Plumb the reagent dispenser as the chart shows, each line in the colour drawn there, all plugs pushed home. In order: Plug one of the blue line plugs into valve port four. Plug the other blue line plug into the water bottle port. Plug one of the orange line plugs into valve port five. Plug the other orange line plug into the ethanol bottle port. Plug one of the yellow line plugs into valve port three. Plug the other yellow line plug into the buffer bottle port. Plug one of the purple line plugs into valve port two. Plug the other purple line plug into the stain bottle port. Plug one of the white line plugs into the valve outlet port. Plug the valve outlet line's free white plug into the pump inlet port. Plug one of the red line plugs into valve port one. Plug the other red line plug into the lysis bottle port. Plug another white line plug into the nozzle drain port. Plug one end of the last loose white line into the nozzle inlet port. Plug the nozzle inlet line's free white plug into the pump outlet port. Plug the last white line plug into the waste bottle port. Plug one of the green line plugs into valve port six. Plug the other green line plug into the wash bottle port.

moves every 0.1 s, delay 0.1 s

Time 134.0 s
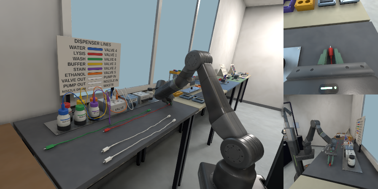C517 R568602544546571554576500435023e572509444

R500499499501500500476
hold
hold
hold
hold
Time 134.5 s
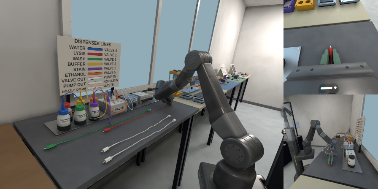C517 R568602544546570554576500435013e572509444

hold
R501498499
R501494499499500501500
R501488499499501502500
R499478498498502505500
R497470495497504508500
R491466489495506512500
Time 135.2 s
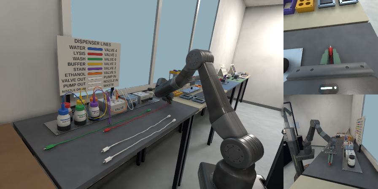C517 R567598544544573552575502434013e573507442

R484468482493507514500
R475474475493508515500
R470480470493508516500
R467483467492508516500
R467483466492508516500
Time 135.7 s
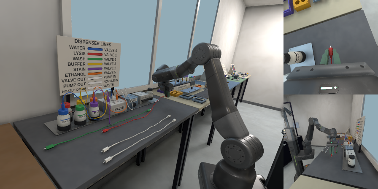C517 R555582532527589538563514423013e576499431

R466484466492508517500
R466483467493508517500
R467483467493508516500
R467484466492508516500
R467484466492508517500
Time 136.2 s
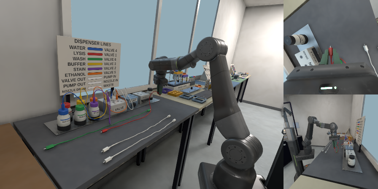C517 R536574515503597524545520413013e577494422

R466484466493508517500
R466483466493508516500
R466484466492508516500
R467484467492508517500
R466485467493508517500
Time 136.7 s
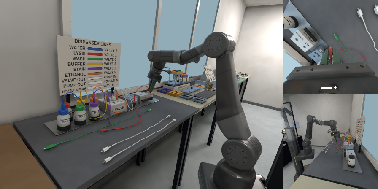C517 R517565498476596513525519405013e581490413

R466488468493508516500
R464493470493508516500
R461500475492508516500
R459507478492508517500
R459514482493507516500
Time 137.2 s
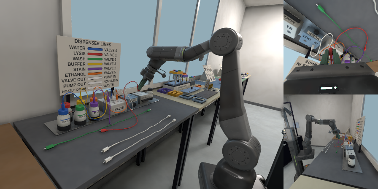C517 R496562484450586507506511401013e581488408

R460518485494507515500
R463523491495506513500
R466524495496505510500
R468522499497503507500
R470517501498502505500
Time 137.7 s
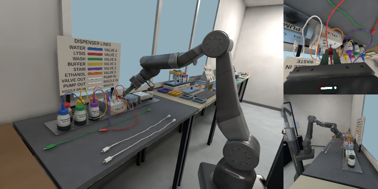C517 R476573479432573506493501400013e572492413

R474511501
R479505501
R487502500
R493500499
hold
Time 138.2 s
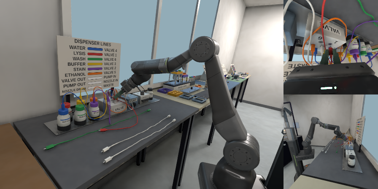C517 R464578480430571506492500400013e565496416

R500499499
hold
hold
R501501500
R501503500
R501506500
